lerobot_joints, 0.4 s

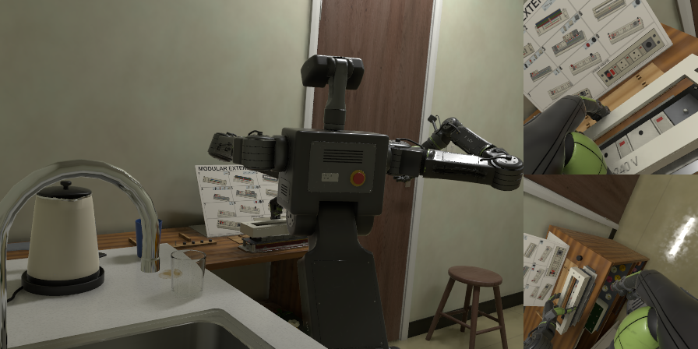R joints 97 125 -72 129 -46 80 -92, 239 -332 349, 14 95 -29, 50 -32 -81, 96, tips 15 -12 123, 21 106 124, 4 106 125, -13 107 122, -28 104 102. L joints 88 14 -110 118 49 -97 129, 398 23 87, 1 0 -100, -94 -34 -1, 82, tips 15 1 125, 24 -96 126, 6 -96 125, -10 -43 56, -22 -41 51. Torso joints 449. Base. Camera -1418 559 534, 96 -23 -14, -23 -97 6
{"right_j1.pos": 97.0, "right_j2.pos": 125.1, "right_j3.pos": -71.6, "right_j4.pos": 129.2, "right_j5.pos": -45.7, "right_j6.pos": 79.7, "right_j7.pos": -92.5, "right_grip.pos": 100, "right_thumb_x.pos": 15.0, "right_thumb_y.pos": -12.1, "right_thumb_z.pos": 123.1, "right_index_x.pos": 21.1, "right_index_y.pos": 105.7, "right_index_z.pos": 124.2, "right_middle_x.pos": 4.0, "right_middle_y.pos": 106.4, "right_middle_z.pos": 125.3, "right_ring_x.pos": -12.5, "right_ring_y.pos": 106.7, "right_ring_z.pos": 121.6, "right_little_x.pos": -28.1, "right_little_y.pos": 104.4, "right_little_z.pos": 102.2, "left_j1.pos": 88.1, "left_j2.pos": 13.6, "left_j3.pos": -109.8, "left_j4.pos": 118.0, "left_j5.pos": 48.8, "left_j6.pos": -96.7, "left_j7.pos": 129.3, "left_grip.pos": 85, "left_thumb_x.pos": 15.3, "left_thumb_y.pos": 0.6, "left_thumb_z.pos": 125.1, "left_index_x.pos": 23.7, "left_index_y.pos": -96.0, "left_index_z.pos": 125.7, "left_middle_x.pos": 6.5, "left_middle_y.pos": -96.2, "left_middle_z.pos": 125.3, "left_ring_x.pos": -9.9, "left_ring_y.pos": -43.2, "left_ring_z.pos": 55.6, "left_little_x.pos": -21.9, "left_little_y.pos": -41.4, "left_little_z.pos": 51.0, "t1.pos": 449.1, "forward.pos": 0.0, "left.pos": 0.0, "turn_left.pos": 0.0}

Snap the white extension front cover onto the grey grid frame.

{"right_j1.pos": 97.0, "right_j2.pos": 125.1, "right_j3.pos": -71.5, "right_j4.pos": 129.3, "right_j5.pos": -45.7, "right_j6.pos": 79.7, "right_j7.pos": -92.5, "right_grip.pos": 100, "right_thumb_x.pos": 14.9, "right_thumb_y.pos": -12.0, "right_thumb_z.pos": 123.1, "right_index_x.pos": 21.1, "right_index_y.pos": 105.6, "right_index_z.pos": 124.2, "right_middle_x.pos": 3.9, "right_middle_y.pos": 106.3, "right_middle_z.pos": 125.3, "right_ring_x.pos": -12.6, "right_ring_y.pos": 106.7, "right_ring_z.pos": 121.6, "right_little_x.pos": -28.2, "right_little_y.pos": 104.3, "right_little_z.pos": 102.2, "left_j1.pos": 84.6, "left_j2.pos": 12.9, "left_j3.pos": -112.5, "left_j4.pos": 115.5, "left_j5.pos": 44.7, "left_j6.pos": -95.1, "left_j7.pos": 130.2, "left_grip.pos": 70, "left_thumb_x.pos": 17.1, "left_thumb_y.pos": -40.1, "left_thumb_z.pos": 121.8, "left_index_x.pos": 21.8, "left_index_y.pos": -73.4, "left_index_z.pos": 126.6, "left_middle_x.pos": 5.5, "left_middle_y.pos": -75.0, "left_middle_z.pos": 123.3, "left_ring_x.pos": -10.0, "left_ring_y.pos": -43.4, "left_ring_z.pos": 55.4, "left_little_x.pos": -21.5, "left_little_y.pos": -41.4, "left_little_z.pos": 51.0, "t1.pos": 449.1, "forward.pos": 0.0, "left.pos": 0.0, "turn_left.pos": 0.0}
